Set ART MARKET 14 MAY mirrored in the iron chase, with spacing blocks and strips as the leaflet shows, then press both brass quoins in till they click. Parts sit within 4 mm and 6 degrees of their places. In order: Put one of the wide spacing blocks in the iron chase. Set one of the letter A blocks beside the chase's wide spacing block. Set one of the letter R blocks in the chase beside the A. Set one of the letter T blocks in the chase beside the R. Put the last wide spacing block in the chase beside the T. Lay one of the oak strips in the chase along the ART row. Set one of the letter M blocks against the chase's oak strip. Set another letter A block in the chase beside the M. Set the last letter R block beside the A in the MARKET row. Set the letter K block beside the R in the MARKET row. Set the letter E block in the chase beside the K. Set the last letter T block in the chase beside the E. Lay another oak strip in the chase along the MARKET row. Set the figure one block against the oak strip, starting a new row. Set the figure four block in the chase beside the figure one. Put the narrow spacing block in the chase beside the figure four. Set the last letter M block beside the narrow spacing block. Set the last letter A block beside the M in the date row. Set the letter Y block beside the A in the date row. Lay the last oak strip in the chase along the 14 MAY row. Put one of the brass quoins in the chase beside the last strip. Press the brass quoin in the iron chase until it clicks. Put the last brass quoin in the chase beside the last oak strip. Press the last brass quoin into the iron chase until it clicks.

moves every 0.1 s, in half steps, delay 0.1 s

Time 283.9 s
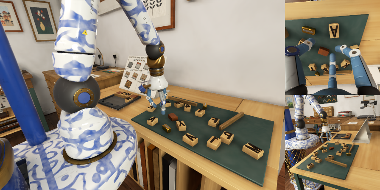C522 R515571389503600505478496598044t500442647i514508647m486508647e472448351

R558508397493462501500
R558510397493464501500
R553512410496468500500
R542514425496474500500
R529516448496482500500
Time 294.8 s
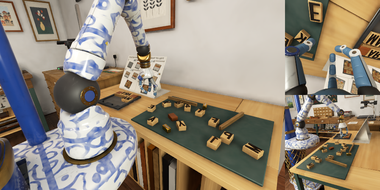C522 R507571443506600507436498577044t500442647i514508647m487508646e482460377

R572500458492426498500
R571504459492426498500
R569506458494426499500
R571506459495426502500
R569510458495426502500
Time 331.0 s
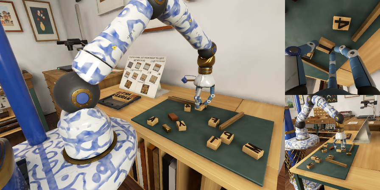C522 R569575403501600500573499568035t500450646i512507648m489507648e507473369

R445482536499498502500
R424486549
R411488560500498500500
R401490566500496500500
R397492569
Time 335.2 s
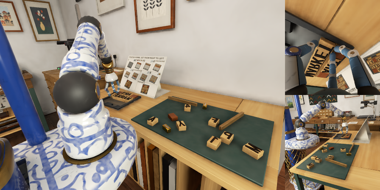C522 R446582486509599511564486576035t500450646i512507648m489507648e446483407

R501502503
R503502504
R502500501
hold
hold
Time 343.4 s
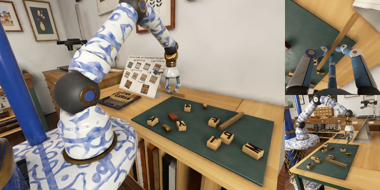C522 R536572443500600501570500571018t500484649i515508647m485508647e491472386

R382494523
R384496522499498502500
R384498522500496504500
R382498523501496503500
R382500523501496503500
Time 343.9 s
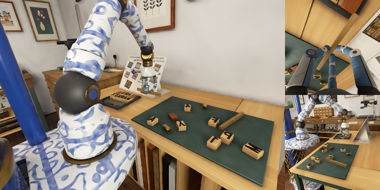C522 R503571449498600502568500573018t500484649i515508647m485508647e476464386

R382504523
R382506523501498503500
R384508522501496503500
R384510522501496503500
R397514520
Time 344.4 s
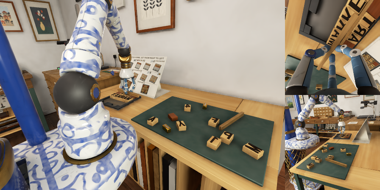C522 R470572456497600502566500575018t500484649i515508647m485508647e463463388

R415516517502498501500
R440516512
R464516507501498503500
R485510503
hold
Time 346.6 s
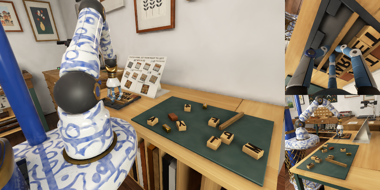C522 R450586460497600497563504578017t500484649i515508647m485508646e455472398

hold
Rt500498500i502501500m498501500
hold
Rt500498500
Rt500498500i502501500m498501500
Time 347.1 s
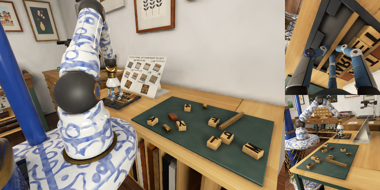C522 R450586459497600497563504578020t500482649i516509647m484508646e454472399

R500500500
Rt500498500i502501500m498501500
Rt500498499i502501500m498501500
Rt500498499i502501500m498502500
Rt500498499
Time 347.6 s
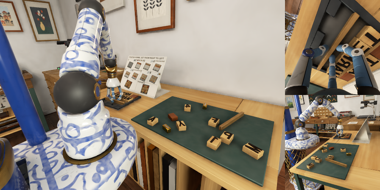C522 R450586460497600497563504578026t500479649i518510647m482510646e454472399

Rt500498499i501501500
Rt500498499
Rt500498499
R500498500502500497500t500498499
R499494497515502485500t500498499
R498488495528504474500t500498499
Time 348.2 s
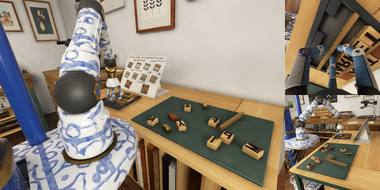C522 R450586460500600499563501578030t500475647i520511647m481511646e454472398

R497486494533502473500t500498499
R496490495531500474500t500497500
R497494498530500475500t500496500
R497496498530500475500t500496500
R499496497528500474500t500496500
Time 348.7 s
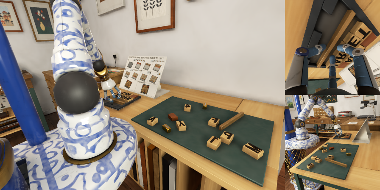C522 R450584460523593527560464572033t500471646i520511647m481511646e436465389

R499496502526500478500t500495500
R506496510517500486500t500495500
R516498520t500495500
R520500525t500495500
R520500522
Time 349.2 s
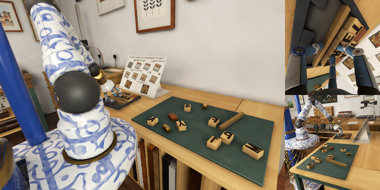C522 R453583463534585540554447565038t500463646i520511647m481511646e419469384

R518498521
R519500520
R513500514
R505498507499500502500
R500490500493500505500t500500501
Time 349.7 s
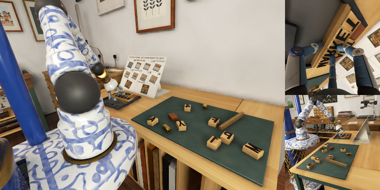C522 R457583468534585540554447566040t500461646i520511647m481511646e423470388

R497484496486500513500
R501474498479500518500
R503468504475500520500
R503476504485500515500
hold
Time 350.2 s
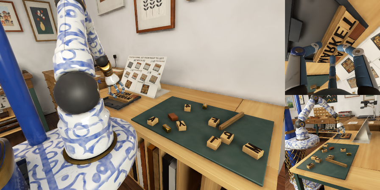C522 R457577468523594526560465572040t500461647i520511647m481511646e440465390

hold
R500500500499500502500t500500499
hold
hold
Rt500493500i498499500m502499500
Rt500494500
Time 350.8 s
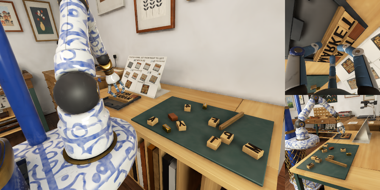C522 R456577467521595525560467573040t500461646i520511647m481511646e442465390

Rt500494500
Rt500494500i498499500m502499500
Rt500494500
Rt500494500i498499500m502499500
Rt500494500
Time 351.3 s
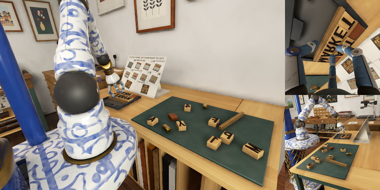C522 R456577467521595525560467573043t500451646i517510647m483510646e442465390

Rt500495500i498499500m502499500
Rt500496500
Rt500497500i498499500m502499500
Ri498499500
Rt500498500
R502498497
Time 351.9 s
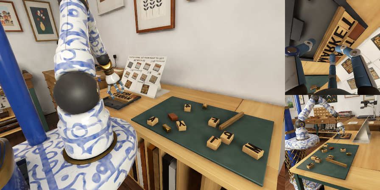C522 R456577467521595525560467573044t500443646i514508647m486508646e442465390

R513492485
R528484470499502502500
R545480452496502503500
R559482435495502504500
R570486424495504504500
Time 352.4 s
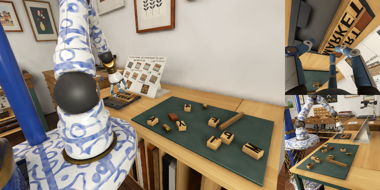C522 R464574459520595523561469573044t500442646i513508647m486508646e446460385

R576488417495504504500
R577492415494504506500
R580492414494504506500
R580494414493504505500
R578494413493504505500
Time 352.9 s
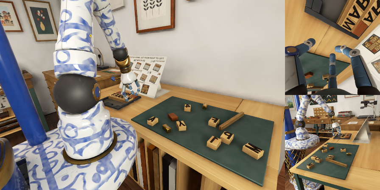C522 R485571435515597519565475571044t500442646i513508647m486508646e458452371

R578494413494504503500
R580496414494504503500
R579498416493504505500
R579498416493504505500
R578500413494504503500
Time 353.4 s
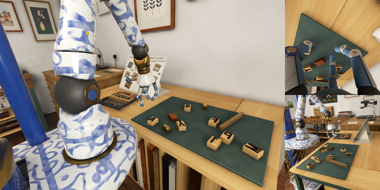C522 R506570411511598514569483570044t500442646i513508647m486508646e467448359

R578500413494504503500
R578500413494504503500
R580502414494504503500
R579504411493504505500
R578504413494504503500
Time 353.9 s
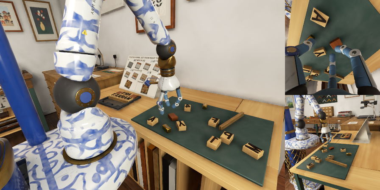C522 R528570386507599509572489569044t500442646i513508647m486508646e474449353

R578504413494504503500
R577506415494504503500
R580508414494504503500
R577510415494504503500
R568512423494504503500
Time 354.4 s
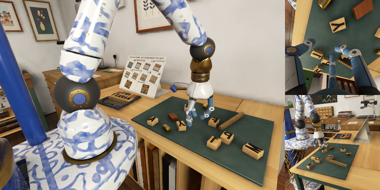C522 R549572362502600504575496566044t500442646i513508647m486508646e488453350

R555512439495504502500
R540514458496502500500
R525514472
R511508488
hold
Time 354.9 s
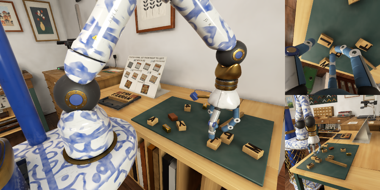C522 R561576349500600501576500565044t500442646i513508647m486508646e500459348

hold
hold
hold
R493516496499502502500
R490530494
R493532496
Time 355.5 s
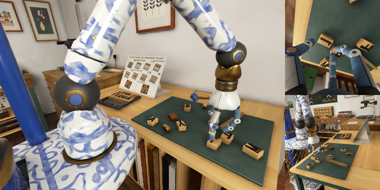C522 R560577348500600500576500564044t500442646i513508647m486508646e501459348

R497526498
R497514498
R495504497
R491500495
R492500493
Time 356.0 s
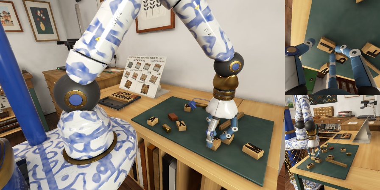C522 R559583347500600500577500564044t500442646i513508647m486508646e503461348

R496498495
R498496499
R503494504
R506496506
R504498505
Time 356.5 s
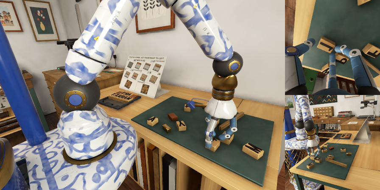C522 R558582347500600500577500564044t500442646i513508647m486508646e502460348

hold
hold
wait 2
R501502498498498499500
R501506498
R500510500
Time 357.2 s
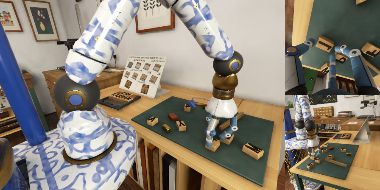C522 R559582347500600500576500565044t500442646i513508647m486508646e502461348

R500510500
R500506500
hold
hold
Rt500507500i498499500m502499500
hold
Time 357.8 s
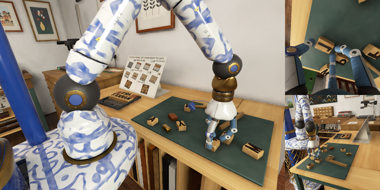C522 R559584347500600499576500565044t500442646i513508647m486508646e503462349

Rt500507500
Rt500505500i498499500m502499500
Rt500506500
Ri499498500m501498500
Ri499497500
Ri500496500m500497500
Rm500496500
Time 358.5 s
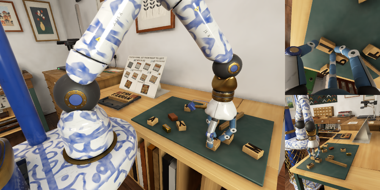C522 R559584347500600499576500565035t500450647i511507648m488507647e503462349

hold
Ri499496500
hold
R498498499
R498484499
R500470500
R498460503
R493458508
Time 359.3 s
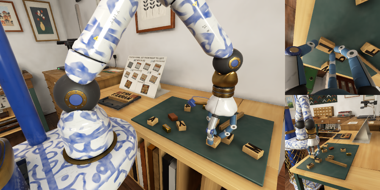C522 R558579347500600499576500565035t500450647i511507648m488507648e501460348

R486466517
R474476529500498500500
R458482547
R441484565500496500500
R427488581502496501500
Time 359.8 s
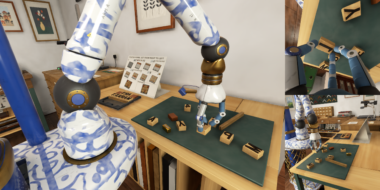C522 R551572356501600499575500566035t500449647i511507648m488507648e492455349

R421492589501496503500
R419494592501496503500
R417494591502496501500
R418496589500494500500
R419498592
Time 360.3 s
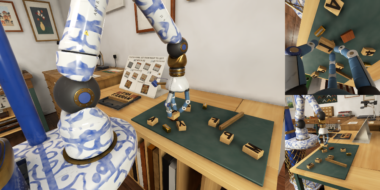C522 R529570381501600499572500569035t500449647i511507648m488507648e478450353

R419500592501496503500
R418502589503496504500
R418502589501496503500
R419502592502494501500
R418504594502494501500
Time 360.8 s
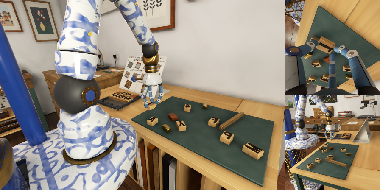C522 R506570406501600499569500572035t500449647i511507648m488507648e471450360

R418506589
R417506591501496503500e477516549
R417508591502494501500
R417512591
R421514589502496501500
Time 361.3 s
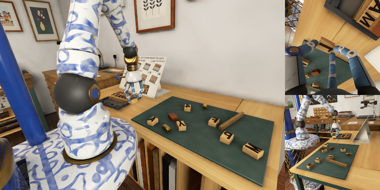C522 R483572431501600499566500575035t500449647i511507648m488507648e465454373

R430514580
R442516564503496502500
R458518546
R475516528502498501500
R489508515
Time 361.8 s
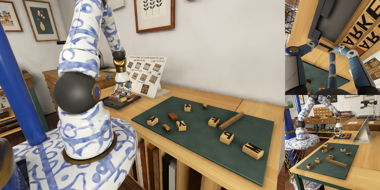C522 R467577449501600499564500577035t500449647i511507648m488507648e460462388

hold
hold
hold
hold
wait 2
R501508498507500495500
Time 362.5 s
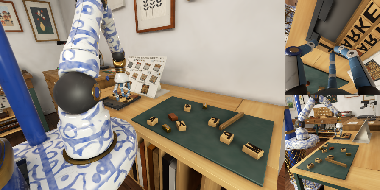C522 R467577450500600500564500577035t500449647i511507648m488507648e460463388

R501516498513500489500
R497518496515500485500
R496520495514500487500
R497516496508500493500
R501510498
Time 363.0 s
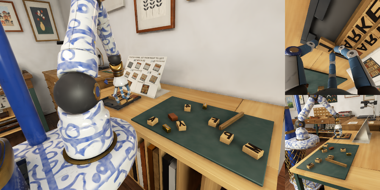C522 R467581450509599510563486576035t500449647i511506648m488507648e455461387

R504506500
R506502501
hold
hold
R502500501
